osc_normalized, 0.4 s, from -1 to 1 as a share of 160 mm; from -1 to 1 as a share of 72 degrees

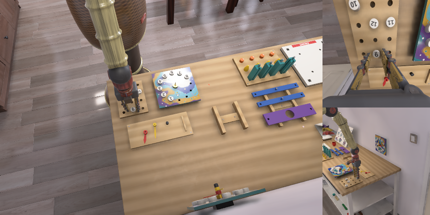R 318 -462 38, 0 0 -100, 85 53 0, 35. Base. Camera 617 -806 884, -18 41 -89, 94 34 -3

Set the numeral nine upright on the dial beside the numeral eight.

[0.001, -0.008, -0.057, 0.000, -0.005, -0.007, 0.76, 0.000, 0.000, 0.000]
